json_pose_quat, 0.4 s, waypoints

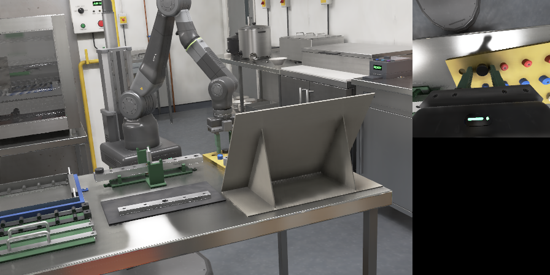R 432 175 29, 0 0 -100, 19 98 0, 40. Base. Camera 1858 -686 524, -85 47 -26, 50 86 -8
{"arm": {"position": [0.432, 0.175, 0.029], "rotation": [0.001, -0.094, -0.996, 0.000], "gripper": 0.040}, "base": [0.000, 0.000, 0.000]}

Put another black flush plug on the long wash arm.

{"arm": {"position": [0.432, 0.176, 0.029], "rotation": [0.002, -0.094, -0.996, 0.001], "gripper": 0.000}}
